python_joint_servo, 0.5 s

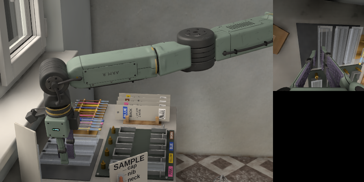R joints -51 85 90 22 82 88 17, 783 419 32, 4 -17 -98, 21 -96 18, 12. Torso joints 579. Base. Camera 314 1298 633, 27 -88 -39, -96 -30 0
arm.servo_j([-0.896, 1.481, 1.579, 0.390, 1.426, 1.538, 0.304])
arm.gripper.move(0.012)
torso.move(0.579)
base.move(0.000, 0.000, 0.000)

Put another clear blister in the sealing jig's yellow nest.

arm.servo_j([-0.888, 1.469, 1.581, 0.374, 1.429, 1.527, 0.313])
